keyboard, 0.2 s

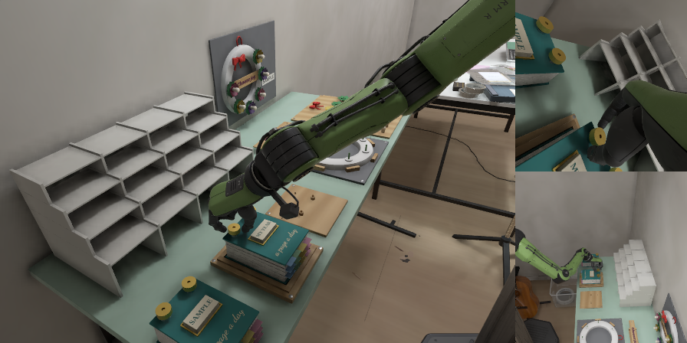R -70 438 494, -1 95 31, -100 -2 3, 17, tips 15 25 125, 15 69 125, 6 44 72, -10 41 66. Base. Camera 518, -3 53 85, 100 5 0

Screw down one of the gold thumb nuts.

> x5 thumb 0 6 0 index 0 -4 0 middle 0 -1 1
